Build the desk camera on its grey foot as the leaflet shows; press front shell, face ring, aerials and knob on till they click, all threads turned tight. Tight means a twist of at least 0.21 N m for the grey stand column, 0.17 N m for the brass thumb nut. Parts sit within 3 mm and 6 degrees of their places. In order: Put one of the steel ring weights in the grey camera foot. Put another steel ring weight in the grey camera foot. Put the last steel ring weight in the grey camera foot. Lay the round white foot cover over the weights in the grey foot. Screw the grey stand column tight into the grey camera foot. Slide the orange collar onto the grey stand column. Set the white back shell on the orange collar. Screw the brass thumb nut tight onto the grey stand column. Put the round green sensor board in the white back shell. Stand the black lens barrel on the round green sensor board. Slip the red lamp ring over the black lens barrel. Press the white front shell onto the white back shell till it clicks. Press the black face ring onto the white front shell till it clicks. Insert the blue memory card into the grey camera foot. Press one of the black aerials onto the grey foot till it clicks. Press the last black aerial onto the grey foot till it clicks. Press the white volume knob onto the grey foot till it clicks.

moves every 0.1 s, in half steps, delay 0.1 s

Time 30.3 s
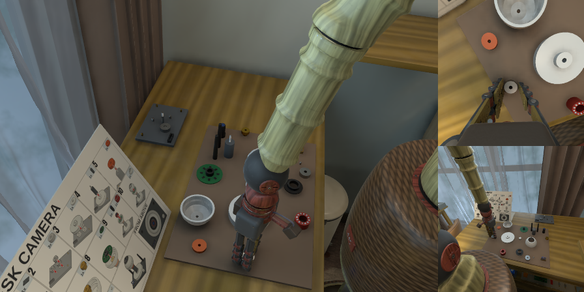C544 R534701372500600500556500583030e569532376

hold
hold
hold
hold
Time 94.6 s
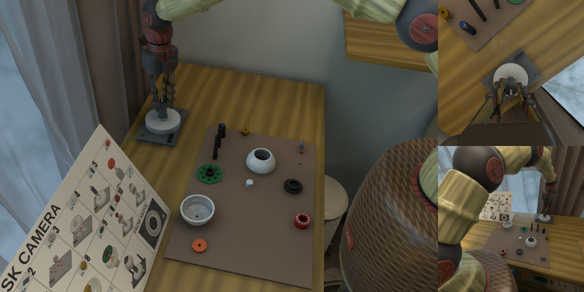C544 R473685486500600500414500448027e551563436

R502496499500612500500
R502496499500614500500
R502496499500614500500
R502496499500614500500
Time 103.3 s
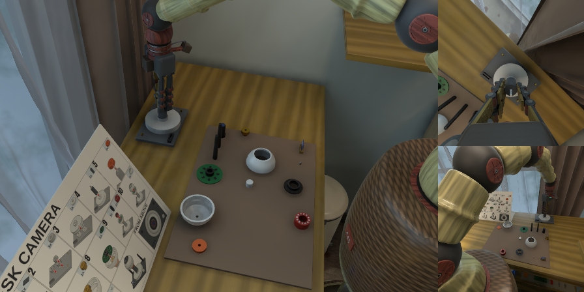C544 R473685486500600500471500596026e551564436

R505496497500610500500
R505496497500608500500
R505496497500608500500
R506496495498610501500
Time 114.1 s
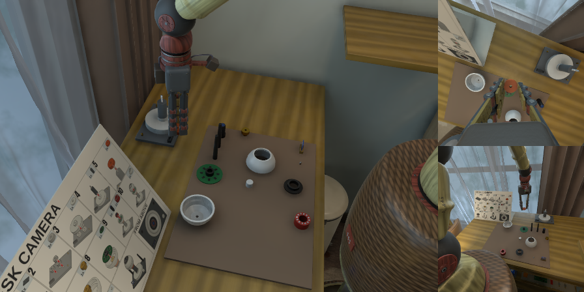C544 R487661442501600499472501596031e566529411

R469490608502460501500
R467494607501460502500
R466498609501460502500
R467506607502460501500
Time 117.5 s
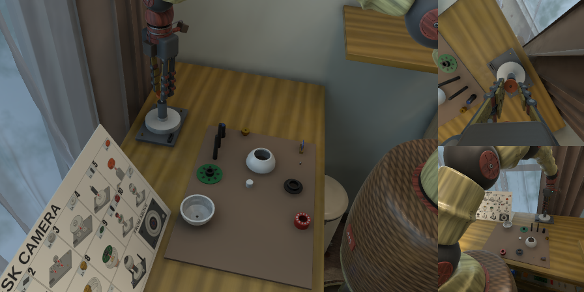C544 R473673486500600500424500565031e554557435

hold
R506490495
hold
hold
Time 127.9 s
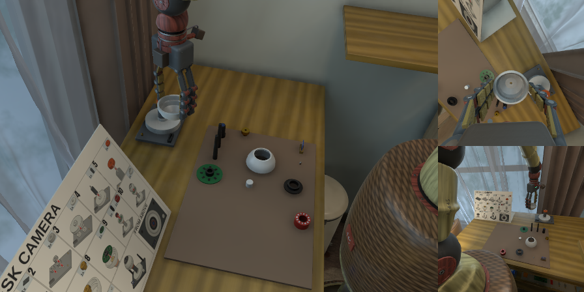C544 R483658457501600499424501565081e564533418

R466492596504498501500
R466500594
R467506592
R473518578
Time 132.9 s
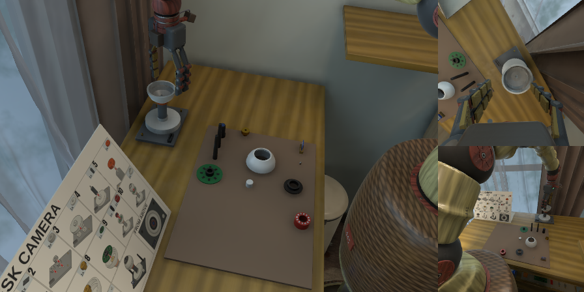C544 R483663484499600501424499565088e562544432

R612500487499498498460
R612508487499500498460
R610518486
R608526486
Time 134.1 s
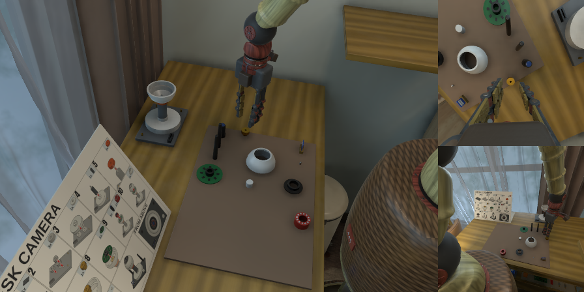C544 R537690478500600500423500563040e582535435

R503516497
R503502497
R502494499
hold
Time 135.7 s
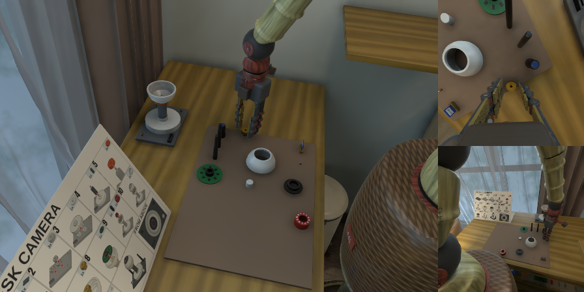C544 R537698479500600500422500563032e579541438

hold
hold
hold
hold
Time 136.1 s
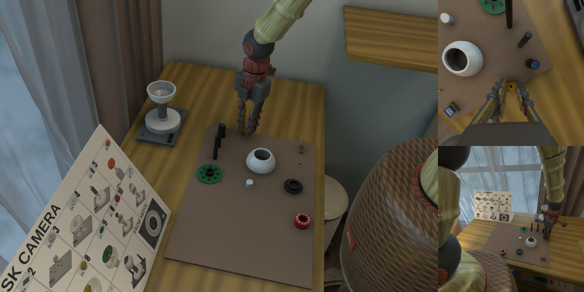C544 R537698478500600500422500563023e579541438

hold
hold
R502476499
R501452498
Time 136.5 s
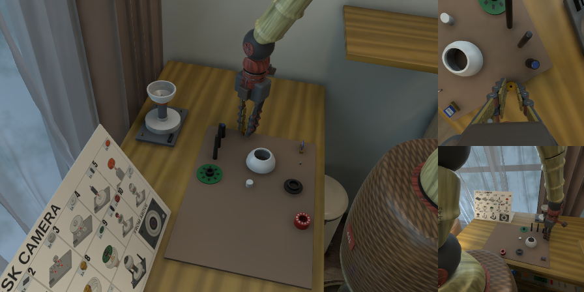C544 R537695479500600500422500563022e579540438

R494424500
R486408498500502500500
R468398501
R451398504
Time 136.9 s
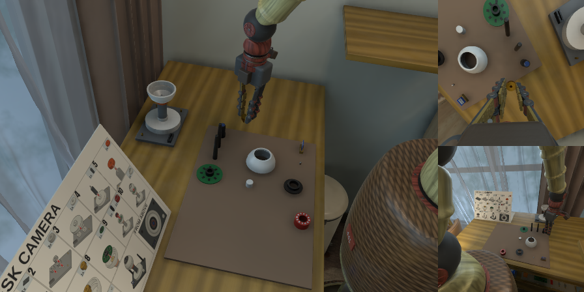C544 R534679479500600500423499564022e584530432

R432404505
R421414506
R415424507
R408430509
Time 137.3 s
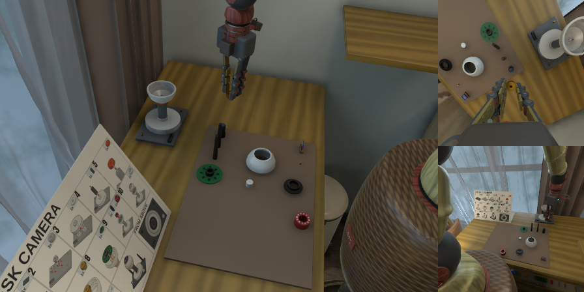C544 R518661481500600500423500564022e581526428

R404440508
R400446508499502502500
R396456507
R393464509
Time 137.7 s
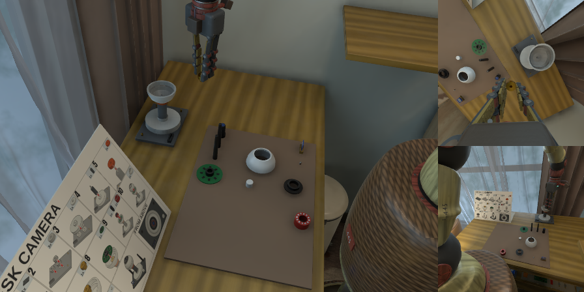C544 R494650483501600499423501564022e572531429

R393480509
R402494509
R426518505
R453540503501502502500
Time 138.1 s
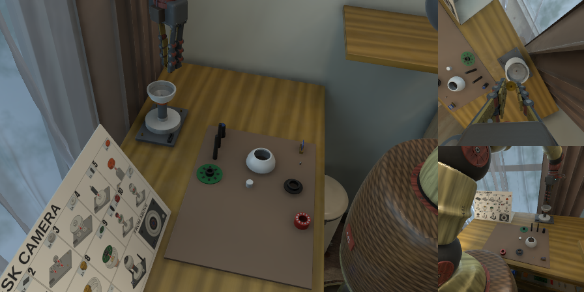C544 R474651485501600499423501564022e559544432

R481562501
R498570499
R505562497
R505542497
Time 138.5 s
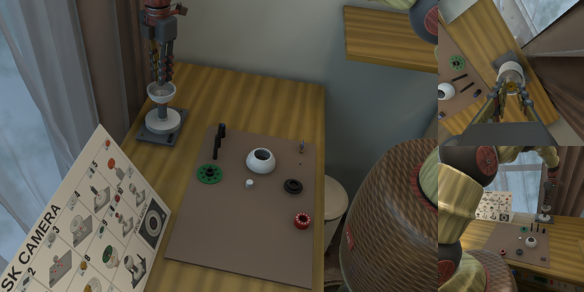C544 R473665486500600500424500565022e555552434

R503518497
R503504497
hold
hold
hold
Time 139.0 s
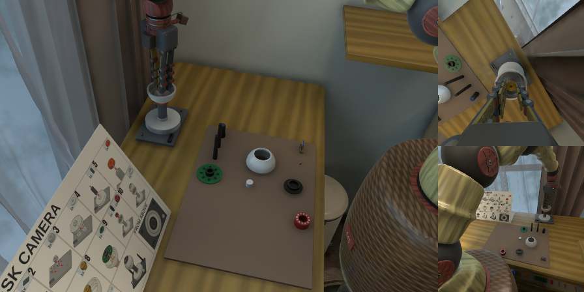C544 R473667486500600500424500565022e555553434

R502500499
R502504499
R503506497
R503506497
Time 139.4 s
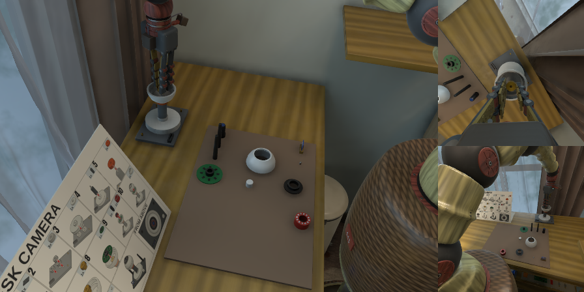C544 R473668486500600500424500565022e555554434

R503506497
R503506497
R502506499
R502506499
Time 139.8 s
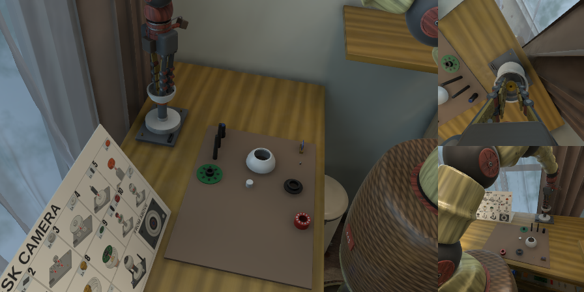C544 R473670486500600500424500565022e554555435

R503508497
R503504497
hold
hold
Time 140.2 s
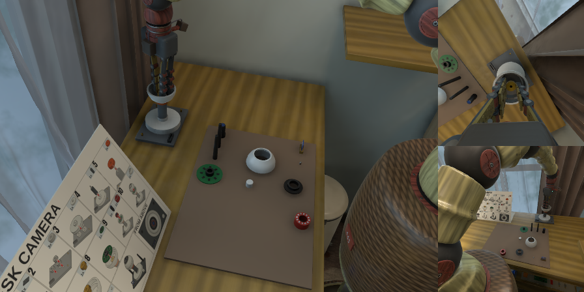C544 R473672486500600500424500565022e554556435

R503498497500548500500
R502498499500596500500
R502498499500618500500
R502498499500612500500
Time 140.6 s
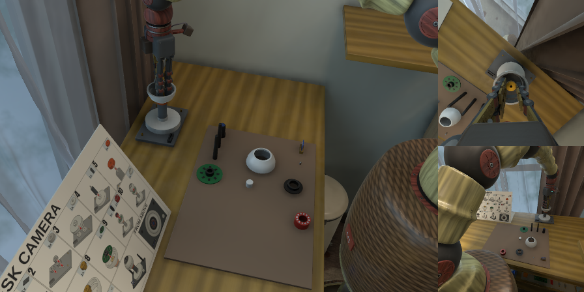C544 R473672486500600500479500598022e554556435

R505498497500586500500
R505498497500558500500
R505498497500544500500
R505498497500540500500
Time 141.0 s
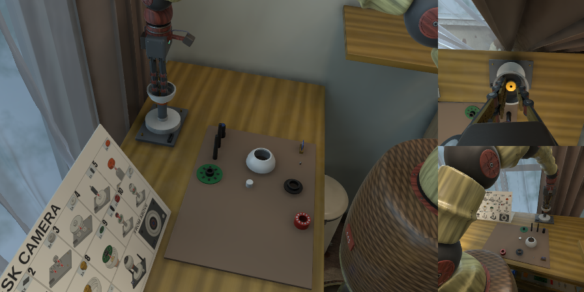C544 R473672486500600500518500598022e554556435

R505498497500538500500
R505498497500544500500
R505498497499572502500
R505498497498600501500
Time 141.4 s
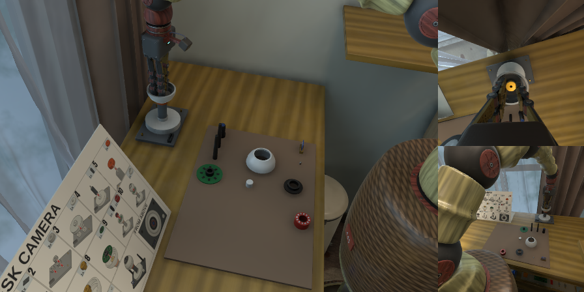C544 R473672486500600500554500584022e554556435

R505498497498614499500
R505498497498618499500
R505498497500620500500
R506498495500620500500
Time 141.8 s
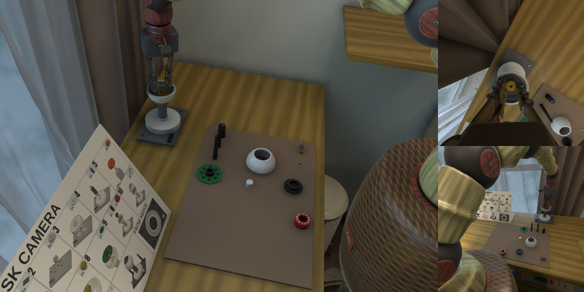C544 R473672486500600500600500505022e554556435

R506498495498620499500
R506498495498618501500
R506498495499618502500
R504498495500614500500
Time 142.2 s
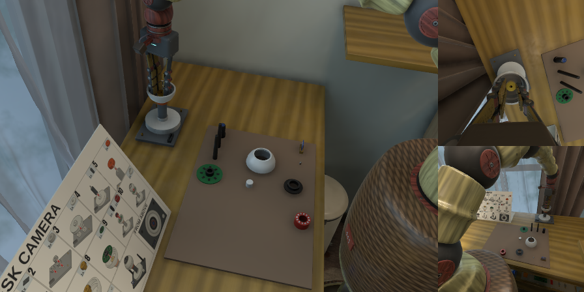C544 R473672486499600500576500435022e554556435

R504498495500588500500
R504498495500558500500
R504498495498542499500
R504498495498540499500
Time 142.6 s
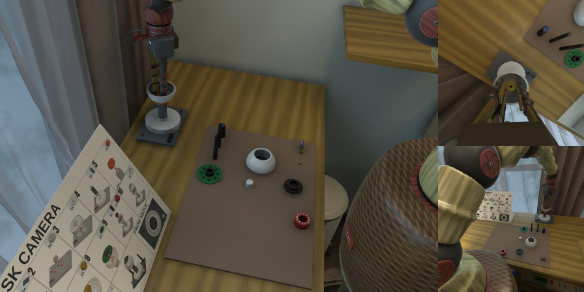C544 R473672486500600500535500406022e554556435

R504498495500540500500
R504498495500544500500
R504498495498570499500
R504498495498592499500
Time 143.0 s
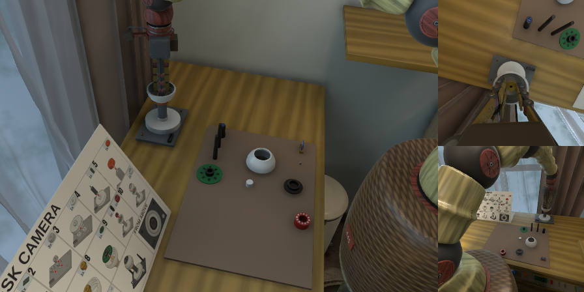C544 R473672486500600500498500400022e554556435

R504498495498568499500
hold
hold
hold
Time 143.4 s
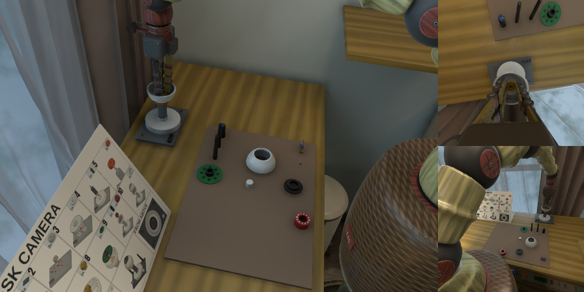C544 R473672486500600500468500405022e554556435

hold
R502498494498500499510
R502498492498500499506
hold
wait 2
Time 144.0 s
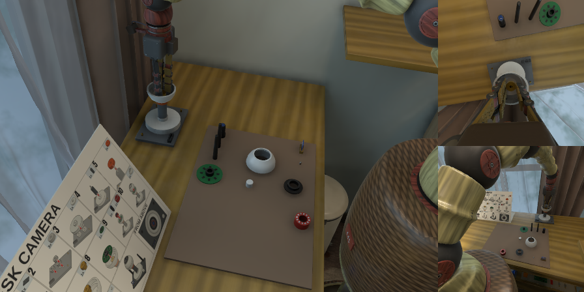C544 R473672485500600500468500405029e554556434

hold
hold
R502496499
hold
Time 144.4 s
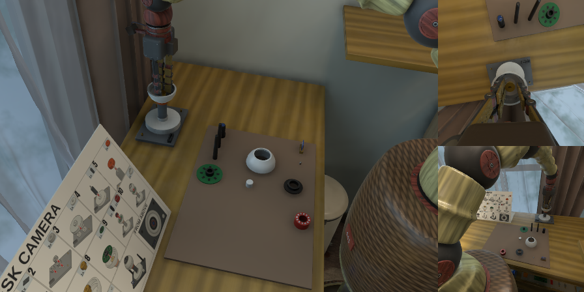C544 R473672485500600500468500405029e554556435

hold
R502484499
R502474499
R502476499
R503490497500492500490
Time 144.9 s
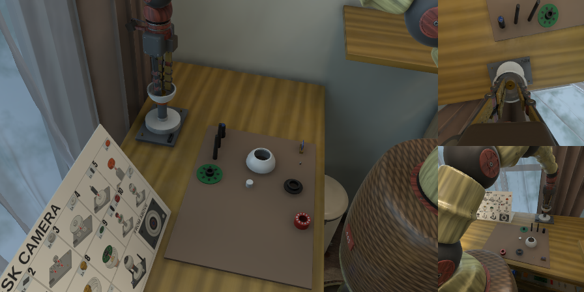C544 R473669485500600500469500405029e554555434

R502500499500454500500
R502502501502412501500
R504502501502390501500
R504498499500388500500
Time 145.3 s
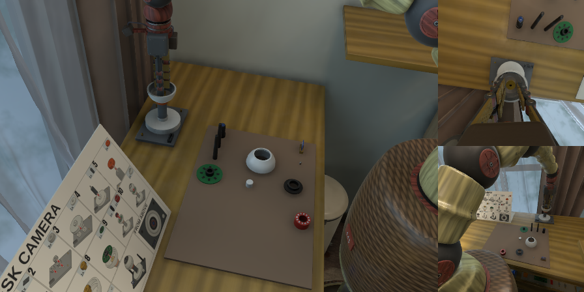C544 R473670486500600500531500405022e554555434

R503496497500388500500
R503494497500386500500
R503496497500386500500
R502496499502386501500
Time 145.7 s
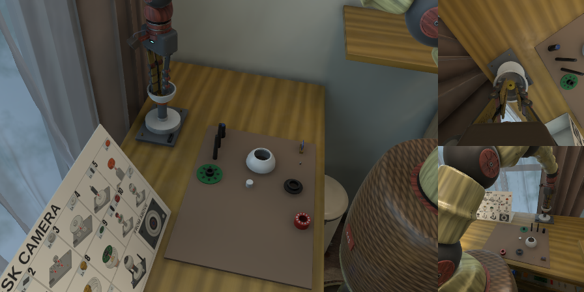C544 R473670486500600500586500449019e554555435

R502496499502386501500
R503494497500386500500
R503496497500386500500
R502496499500386500500
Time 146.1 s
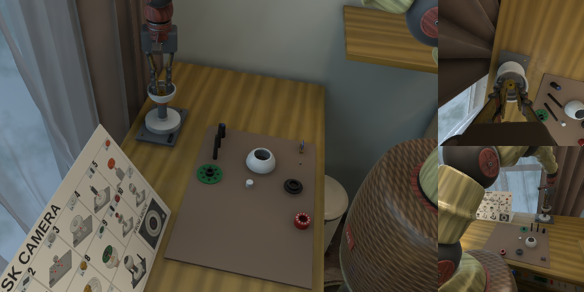C544 R473670486500600500592500539019e554555434

R502496499500386500500
R502496499502386501500
R502496499502386501500
R501496496502386501500
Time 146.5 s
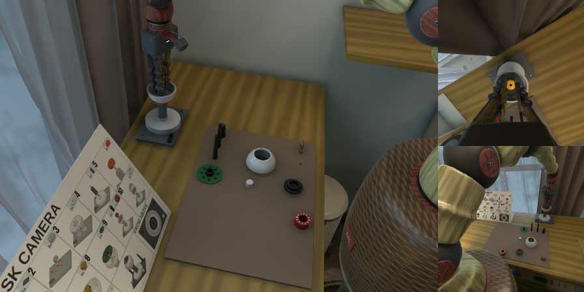C544 R473670486500600500534500594019e554555435

R501496496500386500500
R503496497500386500500
R502496499502386501500
R502496499502386501500
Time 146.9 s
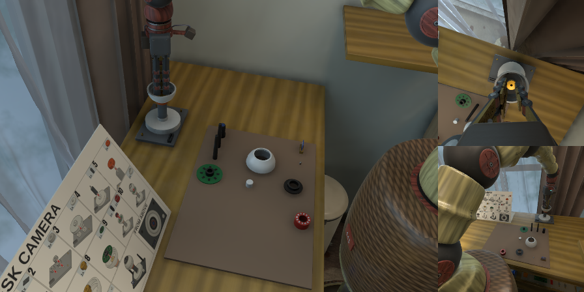C544 R473670486500600500463500593019e554555435

R503496497502386501500
R502496499502388501500
R502496499502388501500
R502496499500386500500
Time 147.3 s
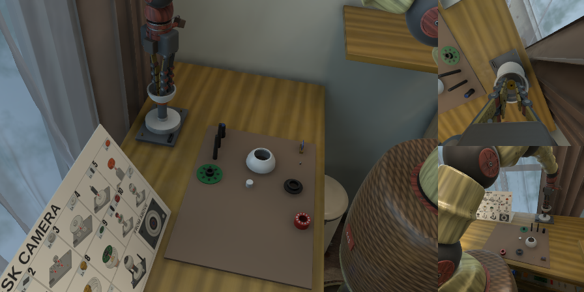C544 R473670486500600500407500536019e554555435

R503496497501386498500
R503496497502386501500
R501494496502386501500
R502494499500394500500
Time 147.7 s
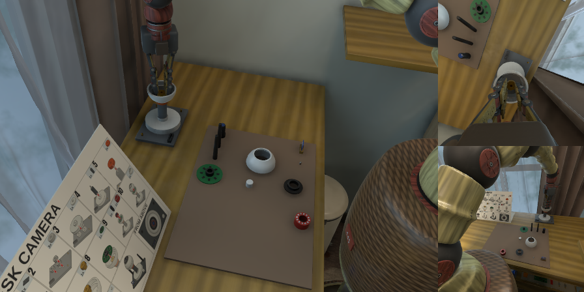C544 R473670486500600500415500447019e554555434

R502496499500432500500
R502498499500474500500
hold
hold
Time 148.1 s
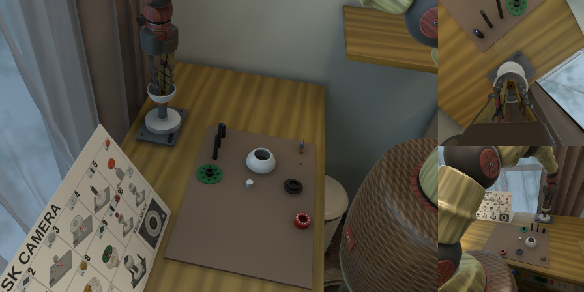C544 R473670486500600500428500431019e554555435

R503504497
R506510495500508500500
R505510497500546500500
R503504497500588500500
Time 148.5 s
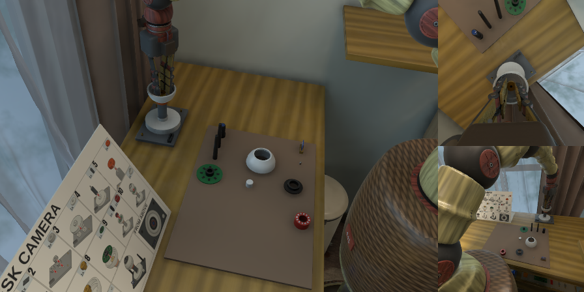C544 R473671486500600500420500440018e554556435

R503504497500610500500
R503504497500616500500
R505504497500616500500
R505504497498616499500
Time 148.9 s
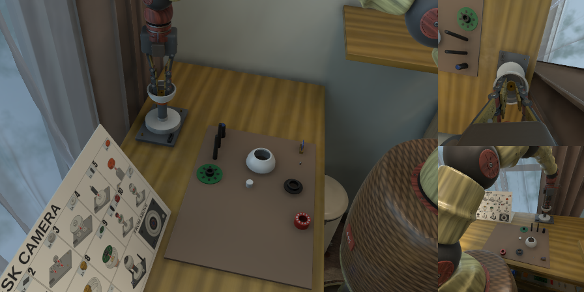C544 R473671485500600500404500527018e554556434

R505504497498616499500
R505504497500616500500
R505504497500614500500
R505504497498614499500
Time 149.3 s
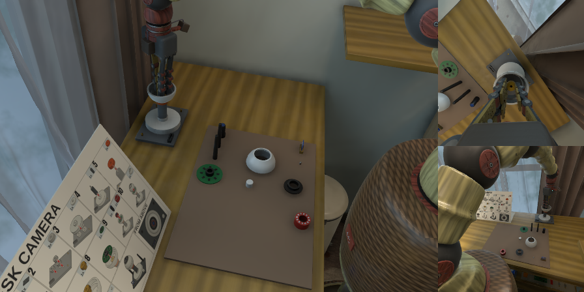C544 R473671486500600500454500589018e554556435

R507504498498616499500
R507504498498616499500
R507504496500616500500
R506506495498616499500
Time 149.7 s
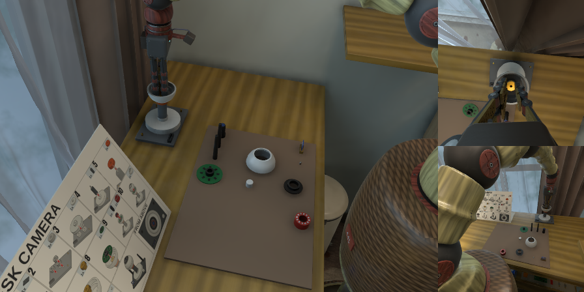C544 R473671486500600500525500597018e554556435

R506506495498616499500
R506506495498616499500
R506504495498616499500
R506504495498616499500
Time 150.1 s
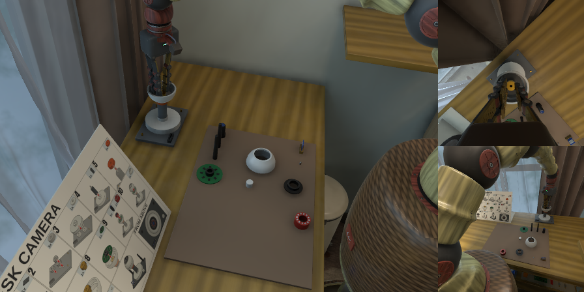C544 R473671486500600500589500546019e554556435

R506504495498616499500
R506504495500614500500
R505504497500614500500
R505504497498616499500
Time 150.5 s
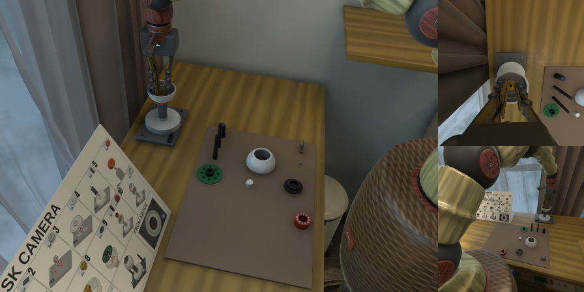C544 R473671486500600500590500457018e554556435

R505504497498616499500
R505504497500616500500
R506504495500616500500
R506504495498616499500
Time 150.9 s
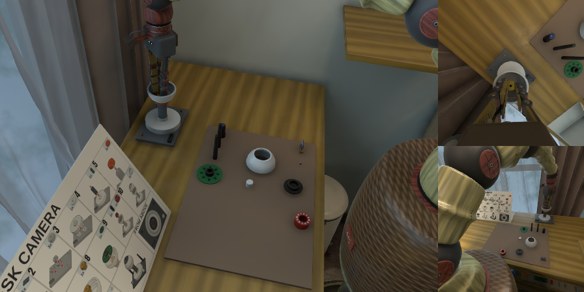C544 R473671486500600500539501408018e554556435

R505504497498616499500
R505506497498608499500
R506504495500570500500
hold
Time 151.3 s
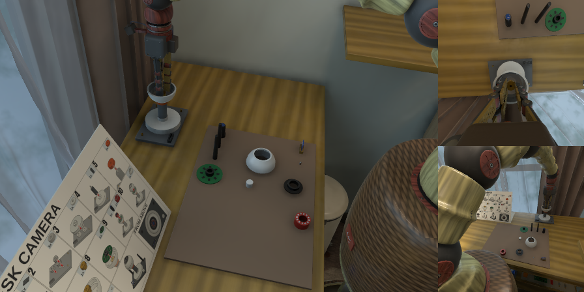C544 R473671486499600500470500405018e554556435

hold
hold
R505496497
R503490497500492500500
R502488499500454500500
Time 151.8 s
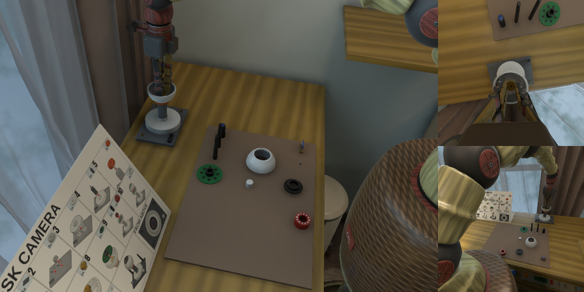C544 R473671486500600500470500405019e554555435

R502490499500414500500
R502494499500392500500
R503496497500386500500
R503496497502386501500
